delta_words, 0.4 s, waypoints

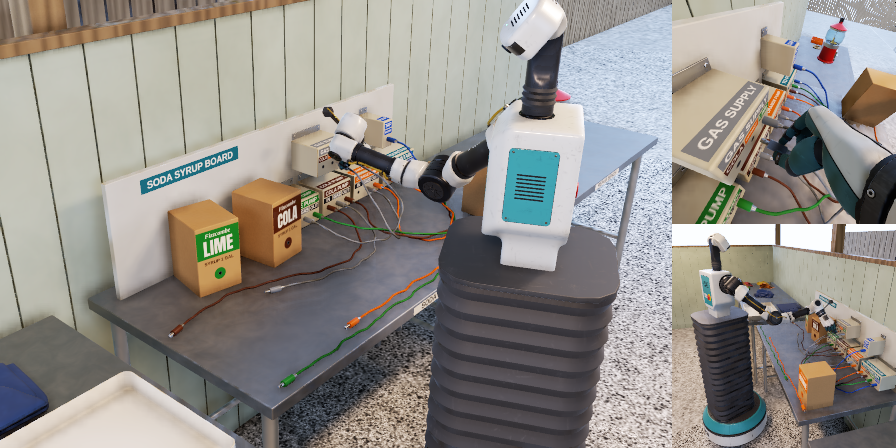R 38 846 2124, -35 89 28, 64 0 77, 3, tips 16 35 124, 16 60 125, 7 45 62, -10 43 56, -22 42 51. Base. Camera 1053, 0 44 90, 100 -1 0

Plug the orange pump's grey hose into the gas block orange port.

R left 8 away 5 tipnear 4 tipright 6 close 3t500512496i502487495m500500501r499500499l500500500 B500500500
